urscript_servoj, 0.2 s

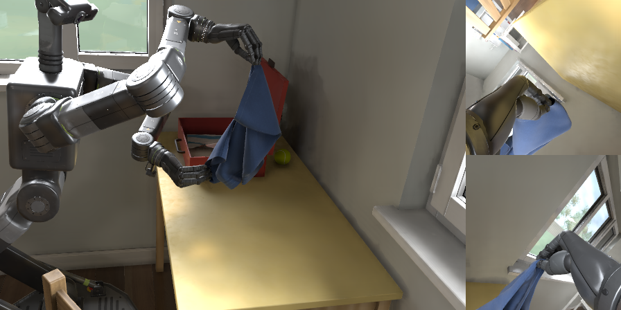R joints 125 31 -83 102 39 -102 76, 564 -163 531, 62 -26 -74, 69 -28 67, 0, tips 14 39 125, 22 49 125, 3 49 126, -12 47 122, -28 48 110. L joints 83 11 -110 116 -13 -68 -7, 458 -121 161, 100 -8 0, 8 93 35, 0, tips 15 -40 125, 24 -48 125, 5 -48 126, -13 -47 122, -28 -49 109. Torso joints 247. Base. Camera 225 -1330 818, 22 88 -43, 97 -21 8
servoj([2.1854, 0.5345, -1.4411, 1.7744, 0.6887, -1.7841, 1.3224]) # right
rq_move(255) # right
set_thumb([0.014, 0.039, 0.125]) # right
set_index([0.022, 0.049, 0.125]) # right
set_middle([0.003, 0.049, 0.126]) # right
set_ring([-0.012, 0.047, 0.122]) # right
set_little([-0.028, 0.048, 0.110]) # right
servoj([1.4447, 0.1974, -1.9117, 2.0327, -0.2304, -1.1847, -0.1147]) # left
rq_move(255) # left
set_thumb([0.015, -0.040, 0.125]) # left
set_index([0.024, -0.048, 0.125]) # left
set_middle([0.005, -0.048, 0.126]) # left
set_ring([-0.013, -0.047, 0.122]) # left
set_little([-0.028, -0.049, 0.109]) # left
set_torso([0.247])
set_base([0.000, 0.000, 0.0000])

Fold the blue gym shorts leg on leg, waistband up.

servoj([2.1860, 0.5340, -1.4404, 1.7734, 0.6888, -1.7846, 1.3222]) # right
set_thumb([0.018, 0.068, 0.113]) # right
set_index([0.019, 0.033, 0.118]) # right
set_middle([0.004, 0.041, 0.122]) # right
servoj([1.4295, 0.1887, -1.9156, 2.0599, -0.2400, -1.2255, -0.1242]) # left
set_thumb([0.018, -0.068, 0.113]) # left
set_index([0.019, -0.033, 0.118]) # left
set_middle([0.005, -0.040, 0.122]) # left
set_ring([-0.013, -0.048, 0.122]) # left
